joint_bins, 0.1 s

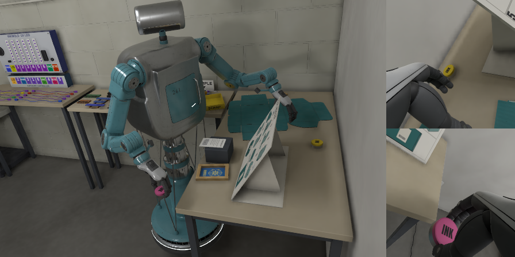R joints -16 15 29 131 32 -80 -9, 329 -384 71, -1 0 -100, 100 -2 -1, 45, tips 16 14 124, 21 75 125, 4 74 126. L joints 14 39 -6 112 36 -75 12, 477 329 101, -1 0 -100, -99 12 1, 74, tips 15 -2 125, 21 -91 126, 4 -91 125. Torso joints 346. Base. Camera 1080 -921 811, -62 62 -47, 75 65 -12

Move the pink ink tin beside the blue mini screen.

138 126 114 125 115 125 134 80 128 128 128 128 128 128 128 128 128 142 123 121 108 128 133 120 198 128 128 128 128 128 128 128 128 128 128 128 128 128
